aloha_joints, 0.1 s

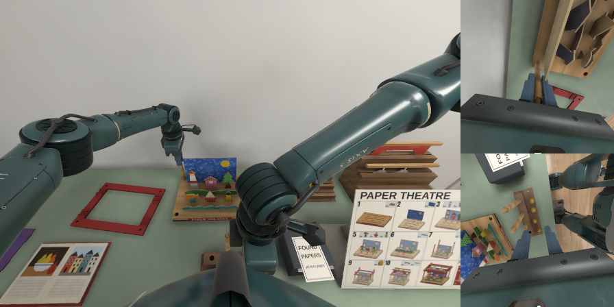R joints 111 17 -112 135 -86 65 22, 249 -43 233, 0 0 -100, -100 -1 0, 30. L joints 85 16 -110 40 103 -73 -66, 624 203 138, 0 0 -100, -100 -3 0, 13. Torso joints 471. Base. Head 0 41. Camera 113 0 627, 75 0 -66, 0 -100 0
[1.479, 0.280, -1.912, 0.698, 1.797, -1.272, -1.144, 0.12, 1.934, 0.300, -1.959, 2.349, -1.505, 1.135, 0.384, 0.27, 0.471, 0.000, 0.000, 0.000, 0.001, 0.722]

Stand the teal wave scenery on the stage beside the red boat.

[1.473, 0.280, -1.907, 0.691, 1.802, -1.267, -1.153, 0.27, 1.934, 0.300, -1.960, 2.348, -1.505, 1.135, 0.383, 0.27, 0.471, 0.000, 0.000, 0.000, 0.002, 0.721]
